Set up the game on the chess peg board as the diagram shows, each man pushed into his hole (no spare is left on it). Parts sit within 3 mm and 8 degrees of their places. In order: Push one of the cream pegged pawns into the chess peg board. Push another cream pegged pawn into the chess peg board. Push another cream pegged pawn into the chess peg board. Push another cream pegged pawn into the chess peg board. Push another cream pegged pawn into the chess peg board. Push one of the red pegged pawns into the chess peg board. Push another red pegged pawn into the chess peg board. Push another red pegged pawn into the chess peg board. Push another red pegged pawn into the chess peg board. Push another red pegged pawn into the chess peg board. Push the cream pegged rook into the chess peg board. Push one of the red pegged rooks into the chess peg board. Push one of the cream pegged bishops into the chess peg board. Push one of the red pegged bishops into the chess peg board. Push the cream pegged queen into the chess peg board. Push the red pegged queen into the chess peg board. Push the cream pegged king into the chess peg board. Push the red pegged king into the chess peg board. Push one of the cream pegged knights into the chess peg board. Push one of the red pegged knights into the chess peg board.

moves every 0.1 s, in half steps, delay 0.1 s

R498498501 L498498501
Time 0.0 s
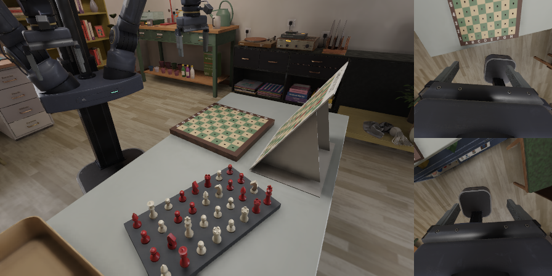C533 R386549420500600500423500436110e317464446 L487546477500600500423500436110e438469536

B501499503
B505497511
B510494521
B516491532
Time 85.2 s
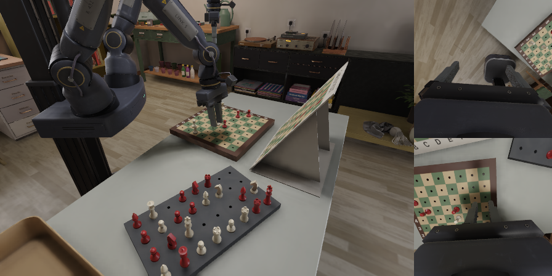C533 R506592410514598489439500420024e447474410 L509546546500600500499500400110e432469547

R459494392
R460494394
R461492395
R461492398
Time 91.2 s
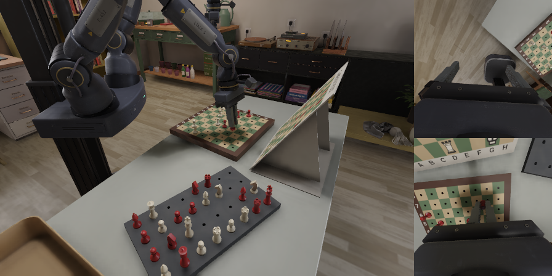C533 R523596419513598489439499421011e459484416 L509546546500600500499500400110e432469547

R502518506
hold
R497502500
hold
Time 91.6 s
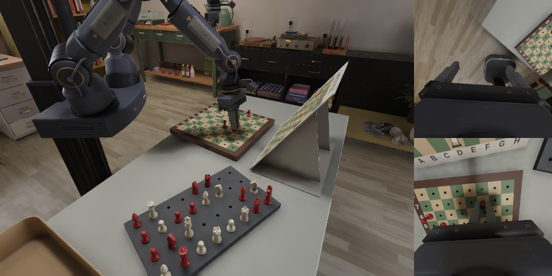C533 R525600422514598489439500421011e461487419 L509546546500600500499500400110e432469547

hold
hold
hold
R498498497
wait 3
R499508498
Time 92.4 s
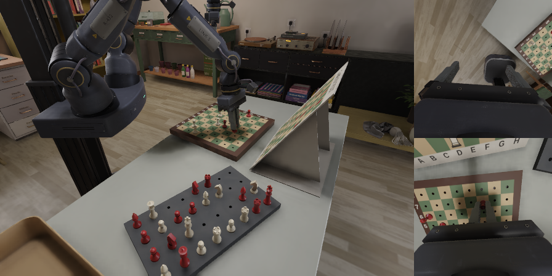C533 R525600422514598489439500420011e461487418 L509546546500600500499500400110e432469547

R500516500
R500518500
R500516500
R499516498
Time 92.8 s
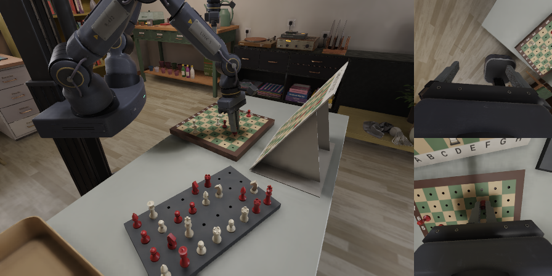C533 R525603422514598489439500420011e463489419 L509546546500600500499500400110e432469547

R499518498
R498522497
R498524497
R498524497
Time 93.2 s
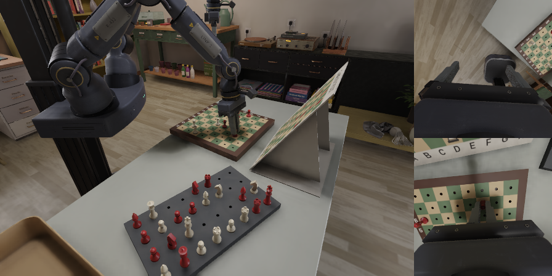C533 R525605422514598489439500420011e464491419 L508546546500600500499500400110e432469547

hold
hold
hold
R498514497
R496506498498500501513
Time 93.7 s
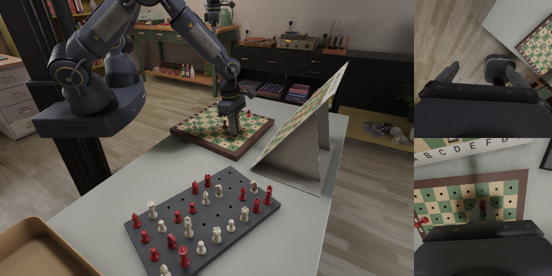C533 R525605422515598489439501420011e464491419 L508546546500600500499500400110e433469547

R496504498
hold
hold
R499498498
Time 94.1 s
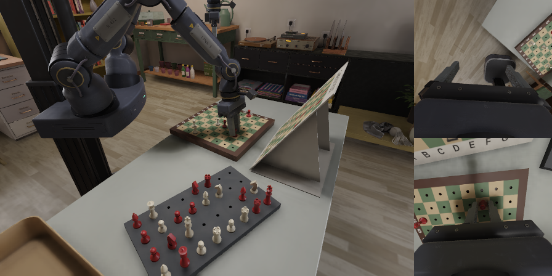C533 R525606422514598489439500420024e464491420 L509546546500600500499500400110e432469547

hold
R497494500
R497486500
R499472498
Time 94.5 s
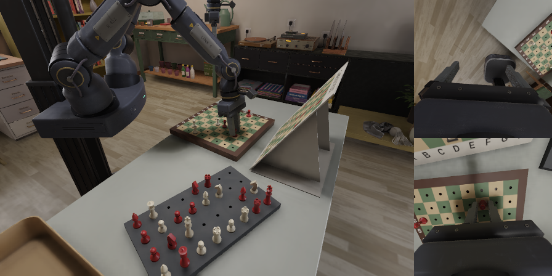C533 R525606422514598489439500420024e464490420 L509546546500600500499500400110e432469547

R495452489
R488440476
R475450447
R466468419
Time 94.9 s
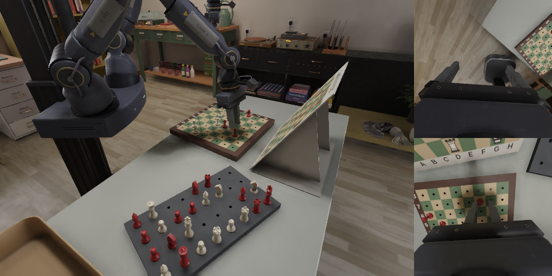C533 R523594416514598489439500420024e457483415 L509546546500600500499500400110e432469547

R461484405
R459492402
R459494402
R457494403
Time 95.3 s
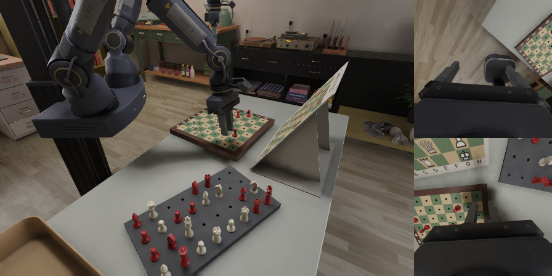C533 R515592398514598489439500420024e452479406 L509546546500600500499500400110e432469547

R457494403
R459494407
R460494404
R457494400500500500500
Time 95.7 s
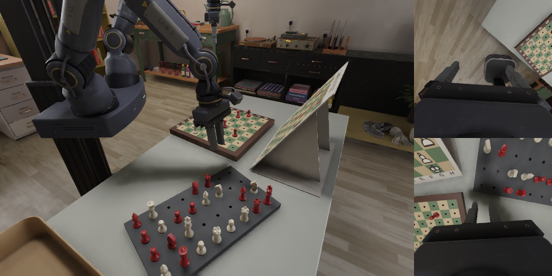C533 R506591377514598489439500420024e445477394 L509546546500600500499500400110e432469547

R460494404
R460494404
R459492402
R459494407
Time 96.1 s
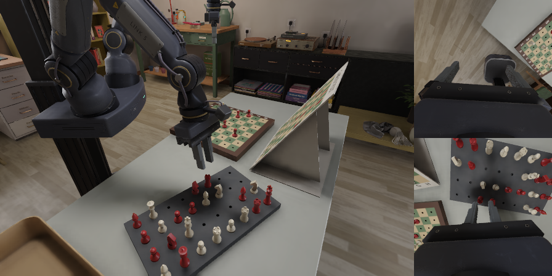C533 R498590356514598489440500420024e438477384 L509546546500600500499500400110e432469547

R463500416
R471508435
R483516461
R491518484
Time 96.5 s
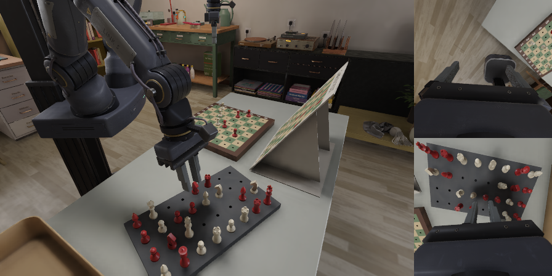C533 R491592339514598489440500420024e434480375 L509546545500600500499500400110e432469547

R497512495500500500500
R497506500
hold
hold
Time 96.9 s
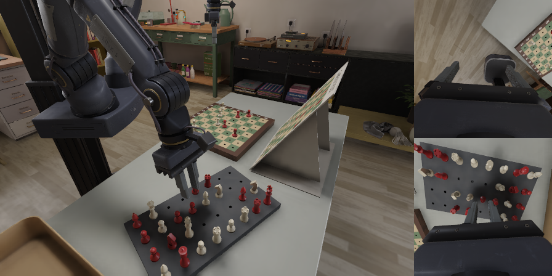C533 R490594338514598490440500420024e434481374 L509546545500600500499500400110e432469547

hold
hold
hold
R500498503
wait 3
R498518501
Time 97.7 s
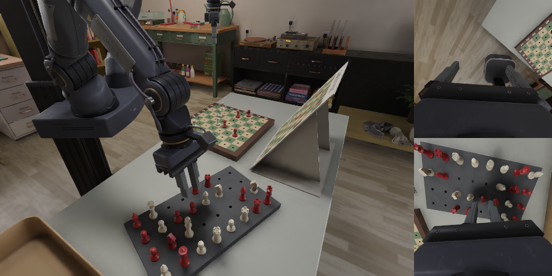C533 R491594339514598489440500420024e435481374 L509546546500600500499500400110e432469547

R498538501
R498552501
R498558501
R498546501
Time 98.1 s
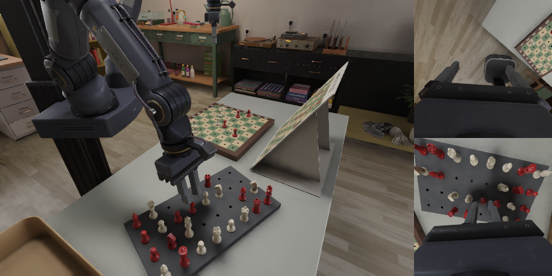C533 R491601339514598489440500420024e438484373 L509546546500600500499500400110e432469547

R498526501
R498510501
hold
hold
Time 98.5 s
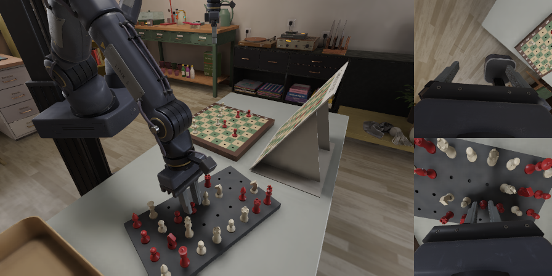C533 R491608339514598489440500420024e441488371 L509546545500600500499500400110e432469547

R498498501500500500476
hold
hold
hold
hold
